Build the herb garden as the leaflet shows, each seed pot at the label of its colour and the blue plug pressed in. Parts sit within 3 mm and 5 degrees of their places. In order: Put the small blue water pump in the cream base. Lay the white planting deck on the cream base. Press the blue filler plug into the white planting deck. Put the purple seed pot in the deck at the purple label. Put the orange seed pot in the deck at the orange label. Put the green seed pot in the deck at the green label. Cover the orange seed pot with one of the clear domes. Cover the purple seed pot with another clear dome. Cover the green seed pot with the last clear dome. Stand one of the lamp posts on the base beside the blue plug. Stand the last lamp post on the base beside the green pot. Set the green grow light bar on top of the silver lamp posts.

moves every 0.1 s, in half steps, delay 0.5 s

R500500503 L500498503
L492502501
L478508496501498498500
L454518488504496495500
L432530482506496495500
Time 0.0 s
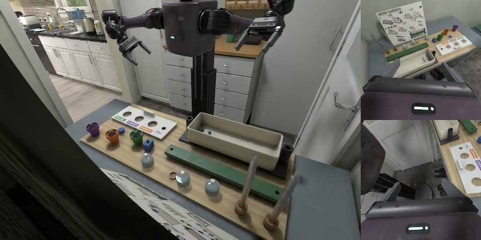C537 R443577499571564472446525419110e389545594 L559550416437560450447513583110e616553509

L417536478506494495500
L408536476506494495500e504478424
L406532475508494493500e500472406
L406530475508494493500e491464391
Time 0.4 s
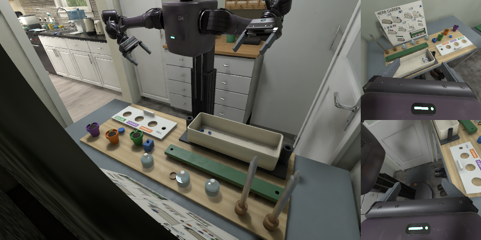C537 R443577500571564472446525419110e389545594 L554552415439562450446513583110e617552506

L403526476508494493500
L402520475508492493500
L402514475508492493500
R500498503 L402508475506494495500
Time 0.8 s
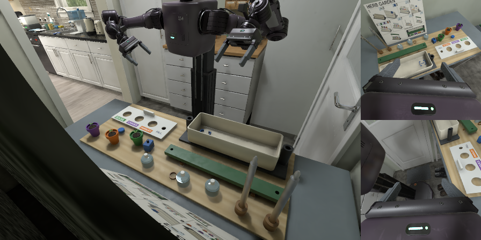C537 R443577499571564472446525419110e389545594 L537559410443567452443511581110e618549495

L401502476506494495500
L401498476509494494500
L399492475509494494500
L399490475509494494500e380478416
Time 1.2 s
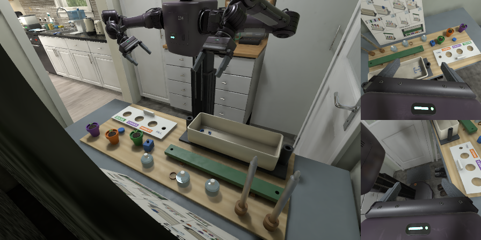C537 R443577499571564472446525419110e389544594 L515565403450573453439509579110e613540470

L399488478508494493500e383458436
L401484476506492495500e387448454
L402484477508494496500e391442469
L402486477509494494500e389436482
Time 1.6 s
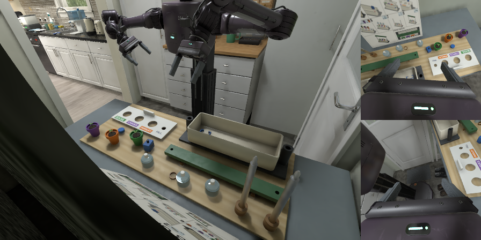C537 R443577499571564472446525419110e389544594 L490565396456579457435506576110e588535437

L401486476508494496500e386432495
L399486475508494496500e386432510
L408486476508494496500e386440520
L418488479507494498500e391452526
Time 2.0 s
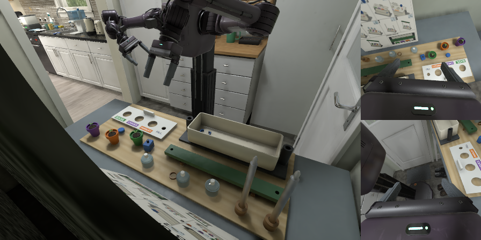C537 R443577499571564472446525419110e389545594 L468563390462584460432503573110e564524426

L436490485506496499500e410466528
L460492490503498500500e435478524
L481494496e461488516
L496498499
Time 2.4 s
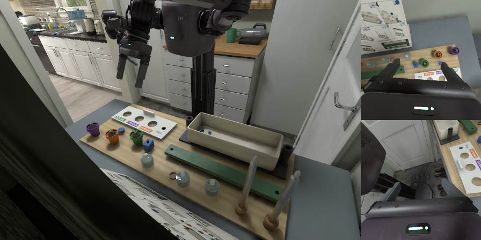C537 R443577499571564472446525419110e390545594 L446561384467588465428502570110e539510428

hold
hold
hold
hold
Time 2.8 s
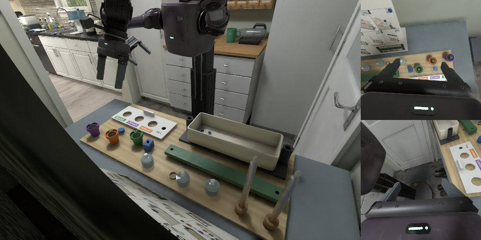C537 R443577500572564472446525419110e390545594 L436559381469589466427501568110e526504433

hold
L505498504
hold
hold
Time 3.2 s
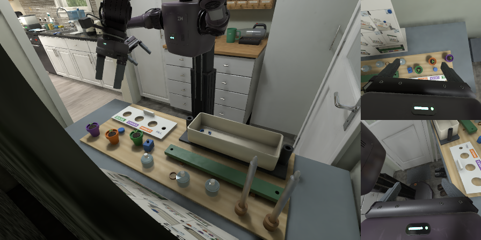C537 R443577500572564472446525419110e390545594 L436559381469589466427500568110e526504433

hold
B500501501
B502508508
B505519520
L509502494502500501500 B507532534
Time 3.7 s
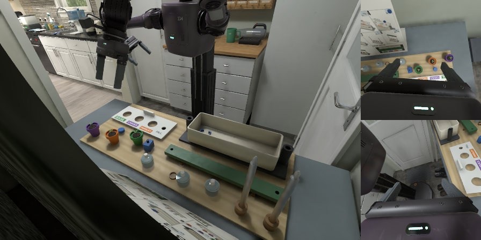C537 R443577500571564472446525419110e390545594 L436559381469589466427500568110e526504433

B509543545
B511551554
B511557559
L500494507500500500500 B511559561
B511557560
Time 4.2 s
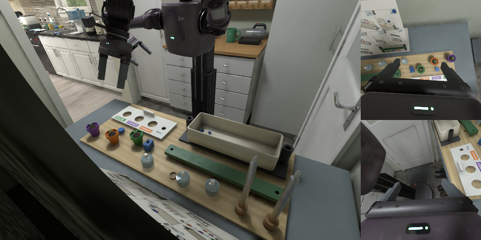C537 R446577494573564475450525417110e391545580 L444558376471589464424501565110e537504427

B510552556
L500498507 B509546549
B507537539
B505525528
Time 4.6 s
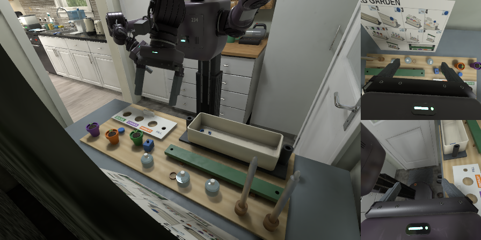C537 R473577462576564488464525410110e403545539 L491560345477589461414500551110e573504413

B503512514
hold
hold
hold
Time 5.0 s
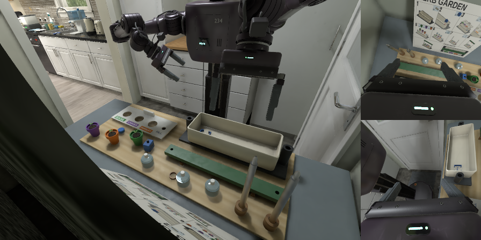C537 R502577439576564500479525405110e418545506 L538559326483589458407500537110e606503407

hold
hold
hold
hold
